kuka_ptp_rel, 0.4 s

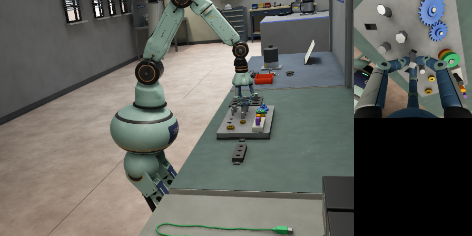R joints -6 18 118 -1 37 68, 403 40 68, -1 0 -100, 49 -87 0, 14, tips 0 -16 146, 14 8 146, -11 7 146. Torso joints 281. Base. Camera 627 -1763 572, -28 92 -29, 96 26 -11

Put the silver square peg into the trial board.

PTP_REL {A1 0.03, A2 0.41, A3 -0.14, A4 0.01, A5 -0.24, A6 0.46}
GRIP(0.0)
